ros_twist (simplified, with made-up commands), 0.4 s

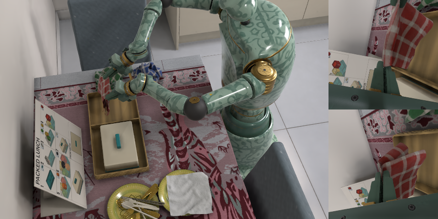R 718 -72 187, 78 9 -62, -62 1 -79, 3. L 719 53 186, 76 -27 -60, -62 1 -79, 2. Base. Camera 675 1277 1629, -10 -61 -79, -98 19 -1

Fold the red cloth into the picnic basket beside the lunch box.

right_twist: {linear: {x: 0.000, y: 0.000, z: 0.000}, angular: {x: 0.00, y: 0.00, z: 0.00}}
right_gripper: {position: 0.001}
left_twist: {linear: {x: 0.000, y: 0.000, z: 0.000}, angular: {x: 0.00, y: 0.00, z: 0.00}}
left_gripper: {position: 0.001}
cmd_vel: {linear: {x: 0.000, y: 0.000}, angular: {z: 0.000}}
